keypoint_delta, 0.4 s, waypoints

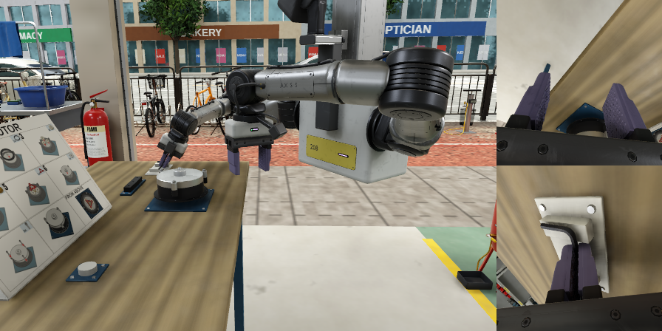R -319 373 1356, -49 87 -1, 87 49 -4, 4. L 0 230 804, 0 100 0, -91 0 -40, 60. Base. Camera 399, 0 27 96, 100 1 0

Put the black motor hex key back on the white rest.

R500500500489494500510506499 L500500500 B500500500
